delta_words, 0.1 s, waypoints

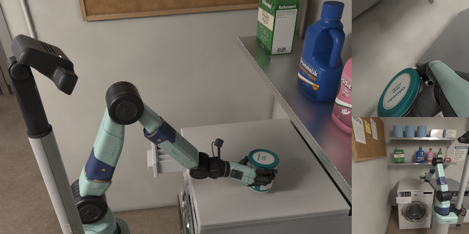R 278 825 910, 77 26 58, 60 0 -80, 96, tips 13 -13 122, 21 100 126, 3 95 125, -13 95 121, -28 93 108. Camera 1801, -3 55 84, 100 5 0

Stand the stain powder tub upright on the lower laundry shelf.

R left 60 up 100 away 50 tipnear 1 close 14t504535503i500484503m501486499r501494501l500502500
